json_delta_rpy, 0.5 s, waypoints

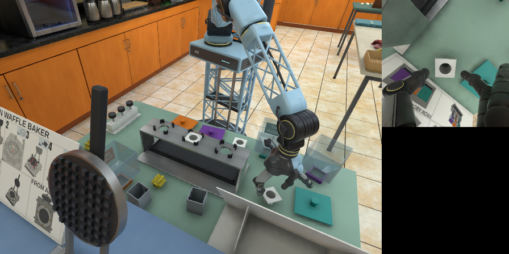R 550 668 79, 0 -1 -100, -86 51 0, 73, tips 0 -49 176, 30 122 159, 0 47 178, -30 125 157. Camera 1123 800 732, -58 -54 -61, -69 72 2

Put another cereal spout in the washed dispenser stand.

{"arm": {"position": {"x": 0.8, "y": -0.2, "z": -31.2}, "rotation": {"roll": 0.1, "pitch": -0.3, "yaw": 0.3}, "grip": 0.43, "thumb": {"thumb_x": 0.0, "thumb_y": 1.8, "thumb_z": 0.0}, "index": {"index_x": 0.0, "index_y": 2.2, "index_z": -2.3}, "middle": {"middle_x": 0.0, "middle_y": -2.2, "middle_z": 0.0}, "ring": {"ring_x": 0.0, "ring_y": 1.0, "ring_z": 0.0}}}
